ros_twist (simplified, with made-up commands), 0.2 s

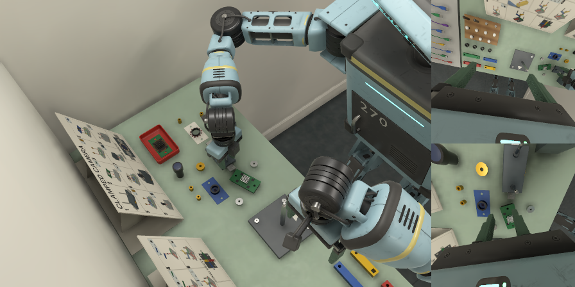R 424 -290 107, 0 0 -100, -96 -26 0, 38. L 485 116 405, 0 0 -100, 0 -100 0, 110. Base. Camera 761 294 1208, -26 -50 -83, -81 58 -9

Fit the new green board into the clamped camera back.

right_twist: {linear: {x: -0.081, y: 0.172, z: -0.090}, angular: {x: -0.02, y: -0.01, z: 0.21}}
right_gripper: {position: 0.038}
left_twist: {linear: {x: 0.000, y: 0.000, z: 0.000}, angular: {x: 0.00, y: 0.00, z: 0.00}}
left_gripper: {position: 0.110}
cmd_vel: {linear: {x: 0.000, y: 0.000}, angular: {z: 0.00}}
